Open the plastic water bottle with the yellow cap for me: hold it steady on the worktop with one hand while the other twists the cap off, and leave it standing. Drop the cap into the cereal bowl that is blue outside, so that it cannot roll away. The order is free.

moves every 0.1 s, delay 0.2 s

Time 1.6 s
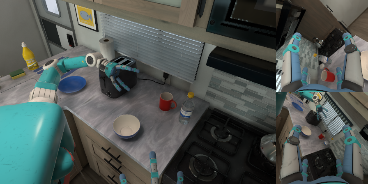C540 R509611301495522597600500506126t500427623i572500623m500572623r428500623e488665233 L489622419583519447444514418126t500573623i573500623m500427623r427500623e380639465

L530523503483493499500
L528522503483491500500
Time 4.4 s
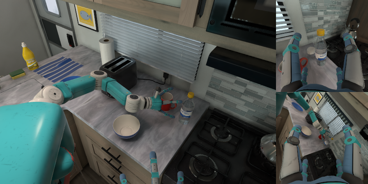C540 R509611301494522597600500506126t500427623i572500623m500572623r428500623e488665233 L544656418594521528534431437126t500573623i573500623m500427623r427500623e443650454

L497510500
L496523500500499500500
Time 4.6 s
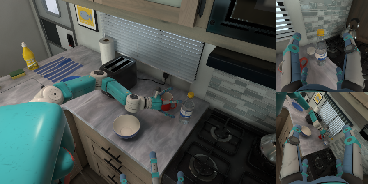C540 R509611301494522597600500506126t500427623i572500623m500572623r428500623e488665233 L544656418594521528534431437126t500573623i573500623m500427623r427500623e443650454

L499532502
L506535505
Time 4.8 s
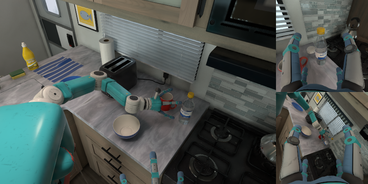C540 R509611301494522597600500506126t500427623i572500623m500572623r428500623e488665233 L544659418594521528534431437126t500573623i573500623m500427623r427500623e443651454

L519530508
L529520509t500496500i496500500m500504500r504500500
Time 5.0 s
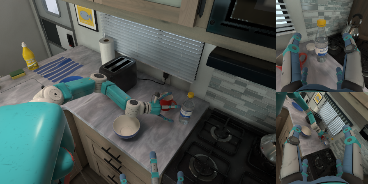C540 R509611301494522597600500506126t500427623i572500623m500572623r428500623e488665233 L544667419593521529535431437126t500573623i573500623m500427623r427500623e442654453

L532512509t500488500i488500500m500512500r512500500
L530508508t500488500i488500500m500512500r512500500
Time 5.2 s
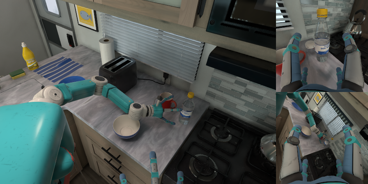C540 R509611301494522597600500506126t500427623i572500623m500572623r428500623e488665233 L549673421593521529535431437126t500573623i573500623m500427623r427500623e443658451

L526505508t500490500i489500500m500511500r511500500
L522503507501500499500t500493500i490500500m500510500r510500500
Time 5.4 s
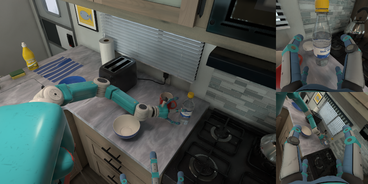C540 R509611301494522597600500506126t500427623i572500623m500572623r428500623e488665233 L557676423593521529535431437116t500565624i565500624m500435624r435500624e446659449

L518502505t500495500i496500500m500504500r504500500
L514502504500500500500t500495500i496500500m500504500r504500500
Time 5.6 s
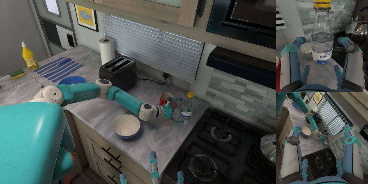C540 R509611301494522597600500506126t500427623i572500623m500572623r428500623e488665233 L562677425593521529535431437105t500559623i559500623m500441623r441500623e449659446

L508500503t500503500i496500500m500504500r504500500
Lt500496501i484500500m500516500r516500500
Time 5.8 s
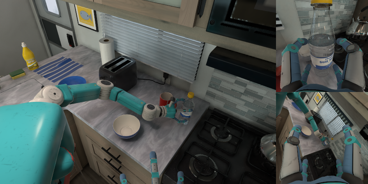C540 R509611301494522597600500506126t500427623i572500623m500572623r428500623e488665233 L566678426594520529535431436097t500556624i555500624m500445624r445500624e452659444

Lt500498500i499500500m500501500r501500500
Lt500495500i495500500m500505500r505500500
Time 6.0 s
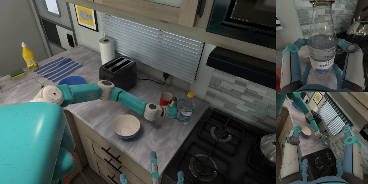C540 R509611301494522597600500506126t500427623i572500623m500572623r428500623e488665233 L568678427594521529535431437096t500556624i553500623m500447623r447500623e453659443

Lt500489500i485500499m500515499r516500499
Lt500481498i471500495m500529495r529500495
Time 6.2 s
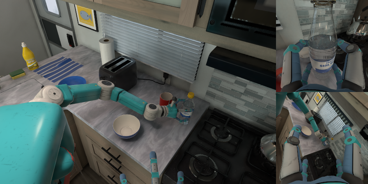C540 R509611301494522597600500506126t500427623i572500623m500572623r428500623e488665233 L568678427594521529535431437090t500554624i550500624m500450624r449500624e453659443

Lt500480497i469500493m500531493r531500493
hold
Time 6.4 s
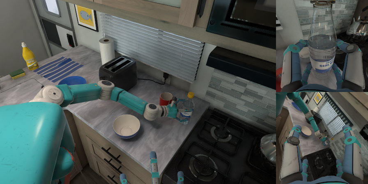C540 R509611301494522597600500506126t500427623i572500623m500572623r428500623e488665233 L568678427593521529535431437086t500551624i548500624m500452624r452500624e453659443

Lt500483498m500528494
Lr528499494
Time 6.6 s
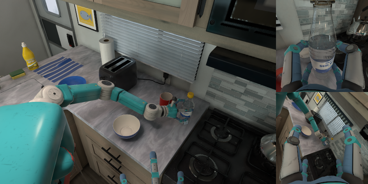C540 R509611301494522597600500506126t500427623i572500623m500572623r428500623e488665233 L568678427593521529535431437080t500549623i546500623m500455623r454500623e453659443

Li473499494r528499494
Li474499494m500525494r528499494
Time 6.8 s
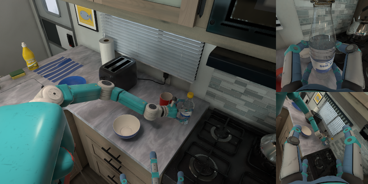C540 R509611301494522597600500506126t500427623i572500623m500572623r428500623e488665233 L568678427593521529535431437078t500548623i544500623m500456623r455500623e453659443

L498497499
L495488495
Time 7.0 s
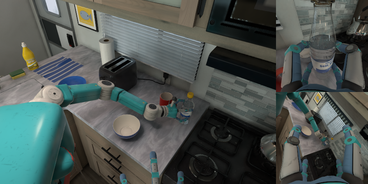C540 R509611301494522597600500506126t500427623i572500623m500572623r428500623e488665233 L568678427593521529535431437077t500547623i544500623m500457623r455500623e453659443

L490478490500501500500
L481474481500503499500
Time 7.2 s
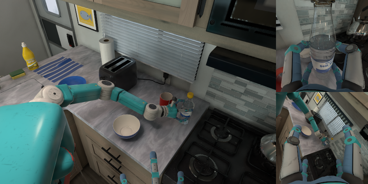C540 R509611301494522597600500506126t500427623i572500623m500572623r428500623e488665233 L567678426593521529535431437077t500547623i544500623m500457623r455500623e453659443

L473478473500503499500e492499508
L468486466500503500500i475499494r527499494e492505504
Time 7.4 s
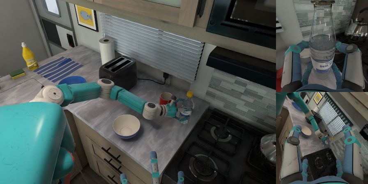C540 R509611301494522597600500506126t500427623i572500623m500572623r428500623e488665233 L565673423594521528534431436076t500547623i543500623m500457623r455500623e453657444

L466491464500503500500i475499494r527499494
L466494464500504499500i475499494r527499494
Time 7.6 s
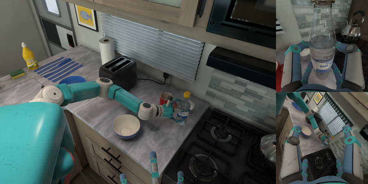C540 R509611301494522597600500506126t500427623i572500623m500572623r428500623e488665233 L559670417594521525533431436076t500547623i543500623m500457623r455500623e451657446

L466498464500504499500i475498494r527498494
L469500466500503500500i475498494r527498494
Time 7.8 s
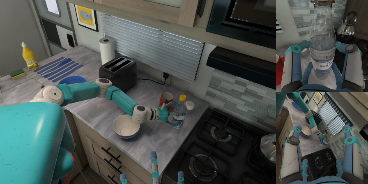C540 R509611301494522597600500506126t500427623i572500623m500572623r428500623e488665233 L552669409595521523531431435076t500547623i543500623m500457623r455500623e449658446

L471504469500503500500i475498494r527498494
L475505473500503499500i475498494r527498494
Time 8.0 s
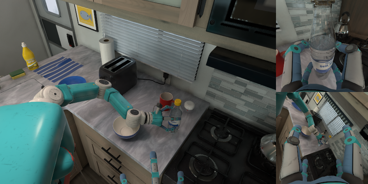C540 R509611301494522597600500506126t500427623i572500623m500572623r428500623e488665233 L545669401596521520529431434076t500547623i543500623m500457623r455500623e448660446

L478508476i475498494r527498494
L483510481500502500500i475498494r527498494
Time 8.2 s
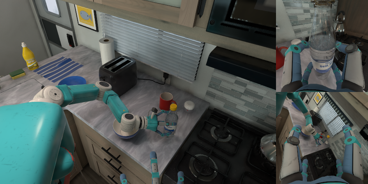C540 R509611301494522597600500506126t500427623i572500623m500572623r428500623e488665233 L539671394596521518528431433076t500547623i543500623m500457623r455500623e448662445

L487512486i475498494r527498494
L492512492i475498494r527498494
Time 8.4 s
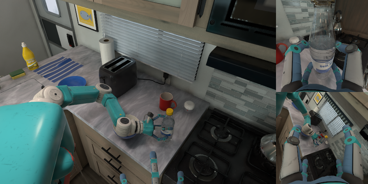C540 R509611301494522597600500506126t500427623i572500623m500572623r428500623e488665233 L535673389596521517527431433076t500547623i543500623m500457623r455500623e448665443

L495512496i475498494r527498494
L498506499i475498494r527498494
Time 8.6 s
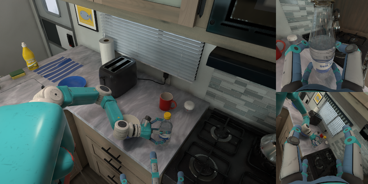C540 R509611301494522597600500506126t500427623i572500623m500572623r428500623e488665233 L533676387597521516526431432076t500547623i543500623m500457623r455500623e448667442

Li475498494r527498494
Li475498494r527498494
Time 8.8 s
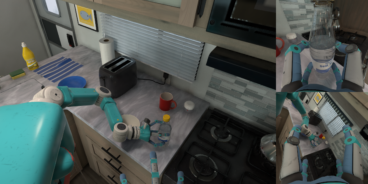C540 R509611301494522597600500506126t500427623i572500623m500572623r428500623e488665233 L532678386597520516526431432076t500547623i543500623m500457623r455500623e447669441

Li475497494r527497494
L499501500t500489499i481498497m500518497r521498497
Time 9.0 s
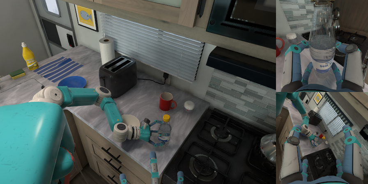C540 R509611301494522597600500506126t500427623i572500623m500572623r428500623e488665233 L532678386597520516526431432076t500547623i543500623m500457623r455500623e447669441

Lt500496500i493499500m500506500r507499500
Lt500501500i501500500m500499500r499500500
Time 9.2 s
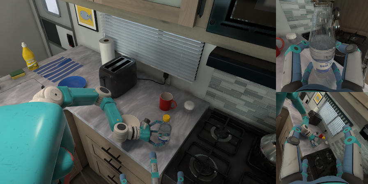C540 R509611301494522597600500506126t500427623i572500623m500572623r428500623e488665233 L532678386597520516526431432076t500547623i543500623m500457623r455500623e447669441

Lt500502500i502500500m500498500r498500500
Lt500503500i502500500m500497500r497500500
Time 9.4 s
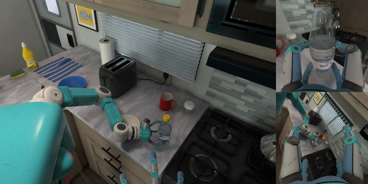C540 R509611301494522597600500506126t500427623i572500623m500572623r428500623e488665233 L532678386597520516526431432078t500548623i545500624m500456623r455500623e447669441

Lt500503500i503500500m500497500r496500500
Lt500511500i513500500m500485500r487500500
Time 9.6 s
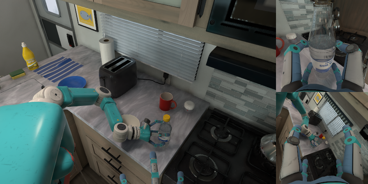C540 R509611301494522597600500506126t500427623i572500623m500572623r428500623e488665233 L532679386597520516526431432082t500550623i547500623m500454623r453500623e447669441

Lt500521498i523500498m500474498r477500498
Lt500517500i524500498m500476499r479500499
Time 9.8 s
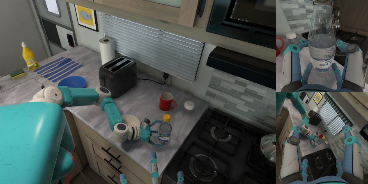C540 R509611301494522597600500506126t500427623i572500623m500572623r428500623e488665233 L532679386597521516526431432086t500552623i549500624m500453623r450500623e447670441

Li514500499m500487499r487500499
Li504500500r496500500
